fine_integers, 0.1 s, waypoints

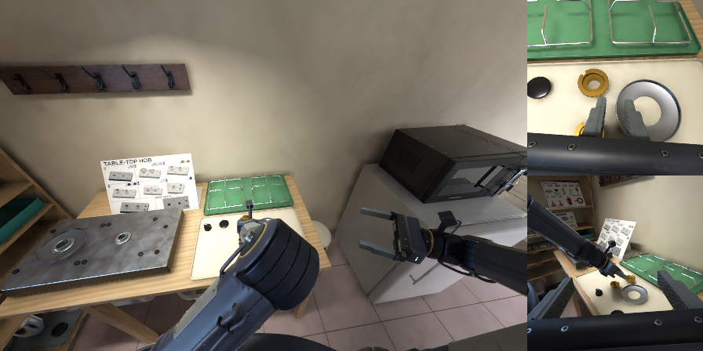R 364 -279 314, 41 90 -12, 91 -41 3, 110. L 543 51 90, 70 1 -71, 1 -100 -1, 23. Base. Camera 58 -1 727, 79 1 -61, 2 -100 0
36362,-27872,31420,-16117,-10722,-14638,11000,54280,5146,9003,-28951,-87,-11903,2315,0,0,0

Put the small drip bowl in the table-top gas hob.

36368,-27778,31443,-16119,-10739,-14643,11000,54109,4484,7880,-28965,-113,-11913,2315,52,-89,0
